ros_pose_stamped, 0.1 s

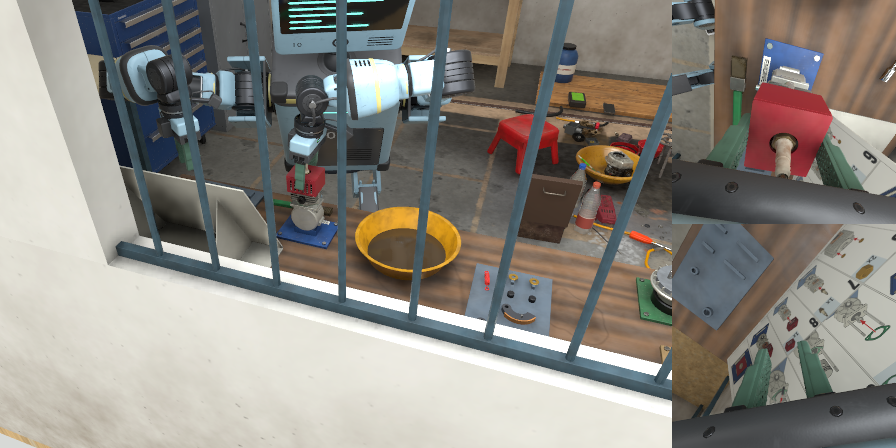R 433 -348 226, -2 0 -100, 82 57 -2, 30. L 412 -79 167, -3 -10 -99, 94 -35 0, 63. Base. Camera 1514 -14 846, -80 0 -60, 1 100 -1
right_pose: {position: {x: 0.4329, y: -0.3476, z: 0.2263}, orientation: {x: -0.466, y: -0.885, z: 0.006, w: 0.008}}
right_gripper: {position: 0.0300}
left_pose: {position: {x: 0.4122, y: -0.0794, z: 0.1668}, orientation: {x: 0.820, y: 0.570, z: -0.044, w: 0.033}}
left_gripper: {position: 0.0632}
base: {forward: 0.0000, left: 0.0000, turn_left: 0.000}

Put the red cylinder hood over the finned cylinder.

right_pose: {position: {x: 0.4326, y: -0.3473, z: 0.2264}, orientation: {x: -0.466, y: -0.885, z: 0.006, w: 0.008}}
left_pose: {position: {x: 0.4124, y: -0.0785, z: 0.1708}, orientation: {x: 0.822, y: 0.567, z: -0.043, w: 0.031}}
left_gripper: {position: 0.0535}
base: {forward: -0.0001, left: 0.0000, turn_left: 0.000}
